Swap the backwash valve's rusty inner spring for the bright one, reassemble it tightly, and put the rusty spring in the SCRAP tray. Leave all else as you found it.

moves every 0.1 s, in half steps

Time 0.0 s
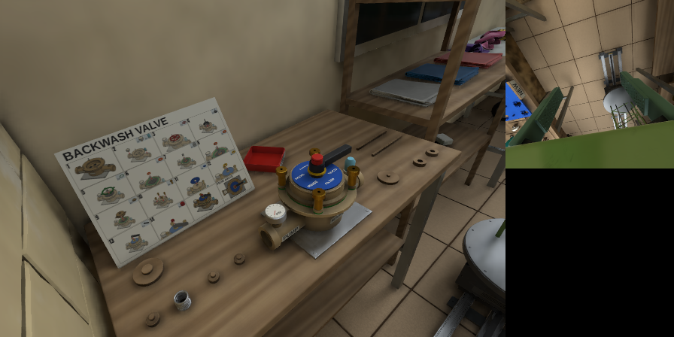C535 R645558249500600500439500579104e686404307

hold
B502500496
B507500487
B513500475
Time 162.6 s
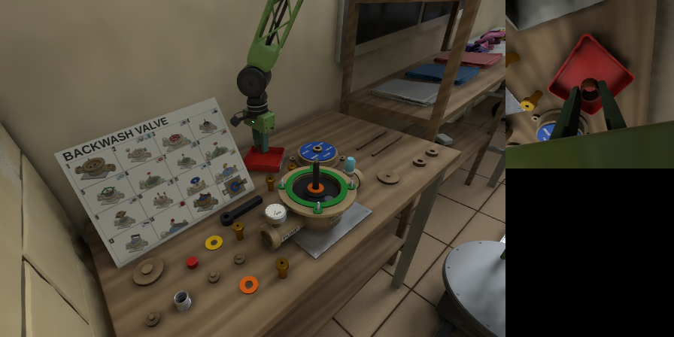C535 R496620447500600500439500579030e558460431

R500550500
R500550500
R500530500
hold
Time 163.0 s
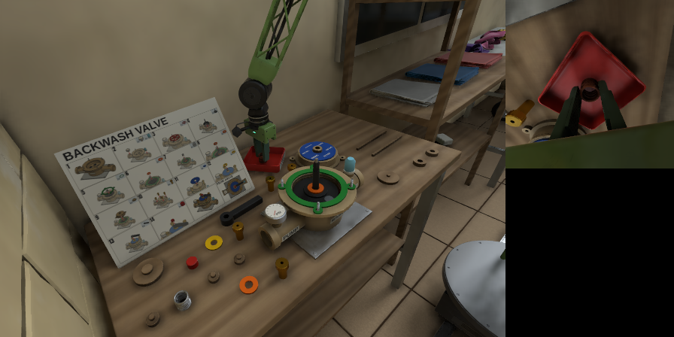C535 R496629447500600500439500579030e556468432

R500504500500500500512
hold
R500500500
hold
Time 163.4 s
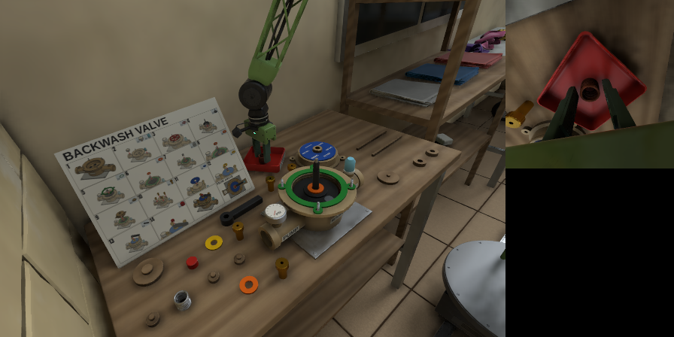C535 R496629447500600500439500579042e556468432

hold
hold
R500482500
R499460498500500500506
R498428492
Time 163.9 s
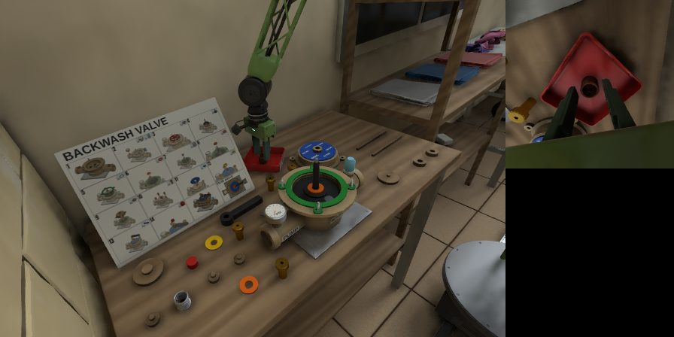C535 R496625447500600500439500579043e557465432

R495406485
R486394465
R480400443
R471420418
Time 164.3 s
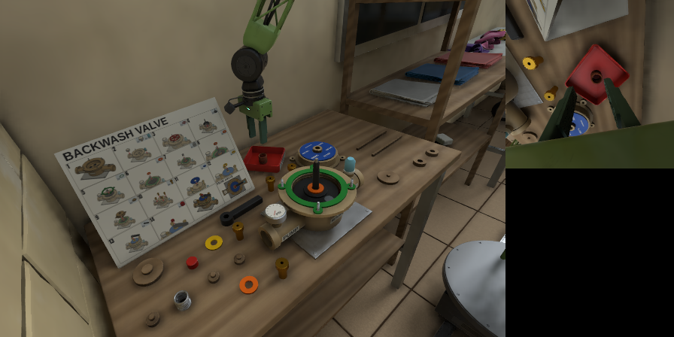C535 R493604440500600500439500579048e562448425

R465438404
R459458391
R459476387
R458490385
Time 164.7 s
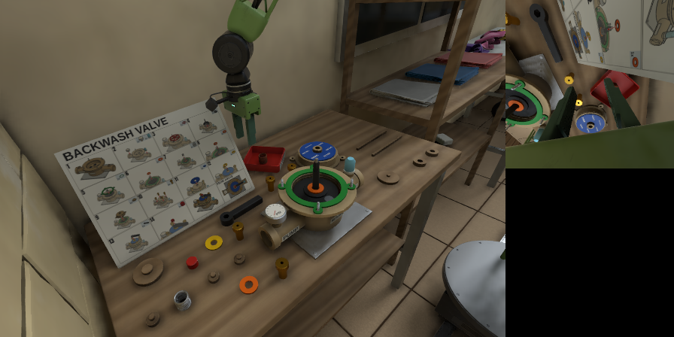C535 R485594417500600500439500579048e561444408

R458500385
R456508384
R457516383
R458520385
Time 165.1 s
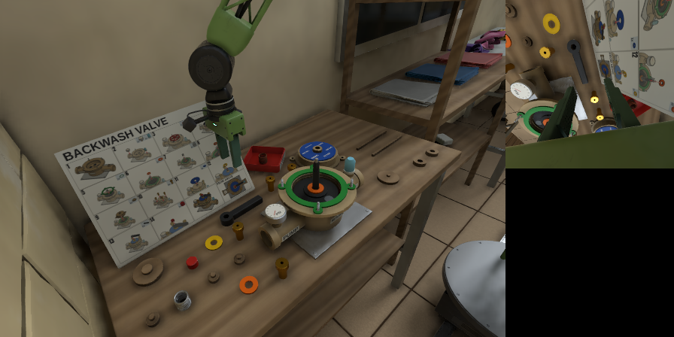C535 R476595391500600500439500579048e557450391

R459524387
R459530387
R459532387
R458536389
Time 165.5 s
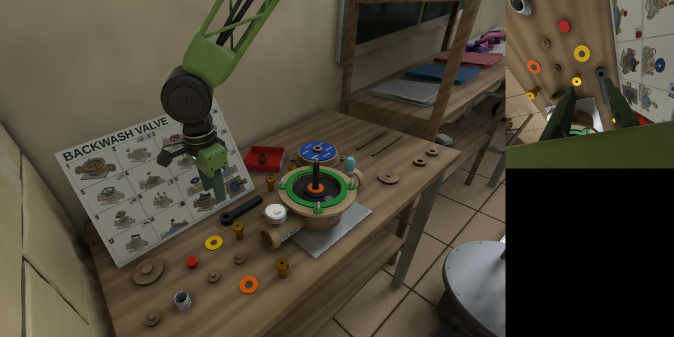C535 R467601366500600500439500579048e553462375

R461540390
R461542390
R461544390
R461550395
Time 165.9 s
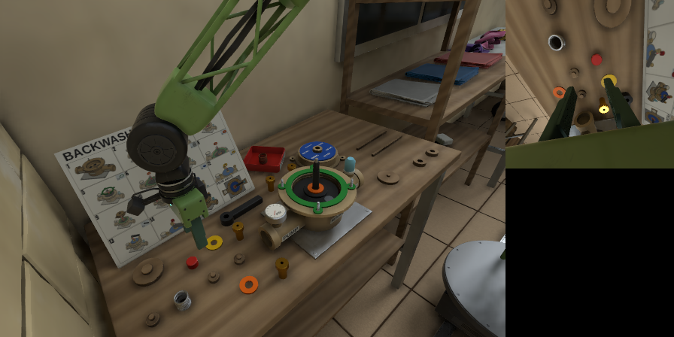C535 R458610342501600500439500579048e550479360

R463554400
R471552418
R480544441
R488528470
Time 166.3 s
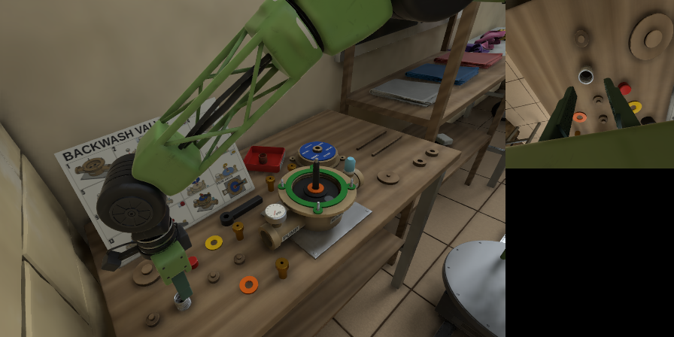C535 R452621324501600500439500579048e549500349

R496516491
R498506501
hold
hold
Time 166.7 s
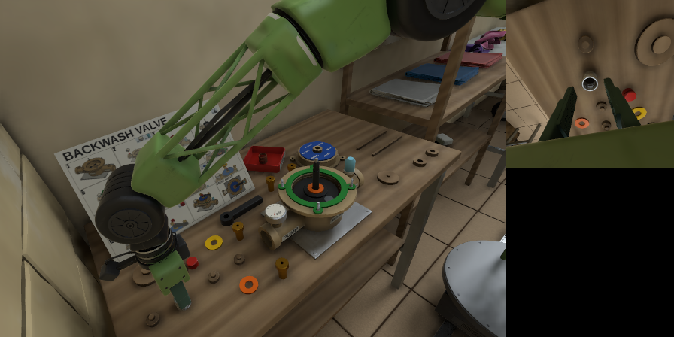C535 R451623323500600500439500579048e549503348

hold
R501510502
R500522500
R500534500
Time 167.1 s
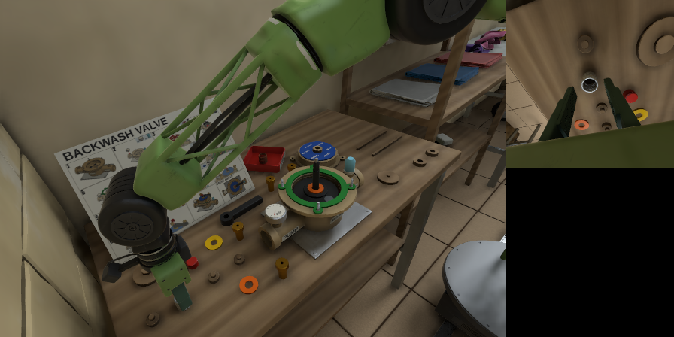C535 R451625323500600500439500579048e549505348

R500536500
R500524500
hold
hold
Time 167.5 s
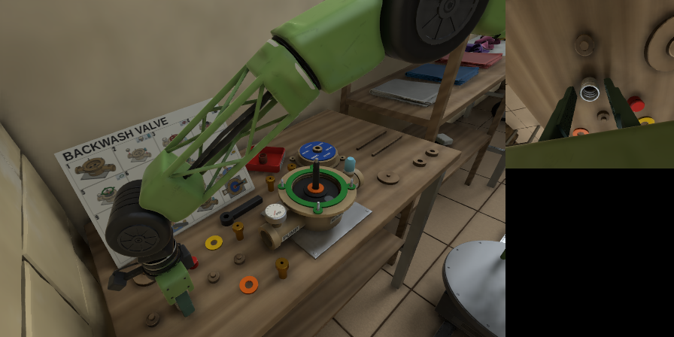C535 R451630323500600500439500579048e548509348

R500500500500500500477
hold
hold
hold
